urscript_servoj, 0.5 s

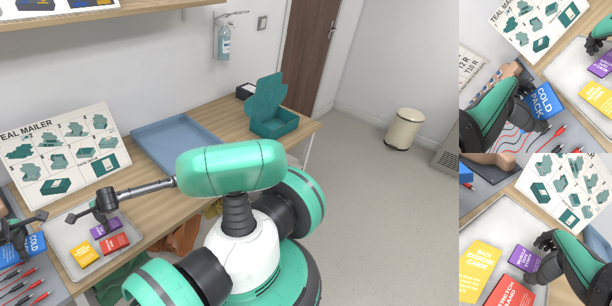R joints 87 -1 -82 75 36 -88 80, 576 126 822, 1 -1 -100, 99 -10 1, 66, tips 15 6 125, 21 87 125, 4 87 125, -12 88 122, -27 90 109. L joints 54 63 -26 101 66 -75 10, 582 344 896, -1 1 -100, -97 22 1, 71, tips 15 -5 125, 21 -91 125, 4 -91 125, -13 -91 122, -27 -89 109. Torso joints 167. Base. Camera -156 317 1643, 52 -60 -61, -72 -69 5
servoj([1.5217, -0.0200, -1.4227, 1.3148, 0.6209, -1.5341, 1.3884]) # right
rq_move(80) # right
set_thumb([0.015, 0.006, 0.125]) # right
set_index([0.021, 0.087, 0.125]) # right
set_middle([0.004, 0.087, 0.125]) # right
set_ring([-0.012, 0.088, 0.122]) # right
set_little([-0.027, 0.090, 0.109]) # right
servoj([0.9432, 1.1001, -0.4556, 1.7617, 1.1568, -1.3064, 0.1670]) # left
rq_move(67) # left
set_thumb([0.015, -0.005, 0.125]) # left
set_index([0.021, -0.091, 0.125]) # left
set_middle([0.004, -0.091, 0.125]) # left
set_ring([-0.013, -0.091, 0.122]) # left
set_little([-0.027, -0.089, 0.109]) # left
set_torso([0.167])
set_base([0.000, 0.000, 0.0000])

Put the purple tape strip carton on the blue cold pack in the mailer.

servoj([1.4812, -0.0190, -1.4478, 1.3006, 0.5885, -1.4899, 1.3944]) # right
rq_move(147) # right
set_thumb([0.015, 0.017, 0.125]) # right
set_index([0.021, 0.073, 0.125]) # right
set_middle([0.004, 0.072, 0.125]) # right
set_ring([-0.012, 0.073, 0.122]) # right
set_little([-0.027, 0.075, 0.109]) # right
servoj([0.9457, 1.0975, -0.4568, 1.7588, 1.1558, -1.3078, 0.1657]) # left
rq_move(107) # left
set_thumb([0.015, -0.015, 0.125]) # left
set_index([0.021, -0.086, 0.126]) # left
set_middle([0.004, -0.088, 0.125]) # left
set_ring([-0.013, -0.089, 0.122]) # left
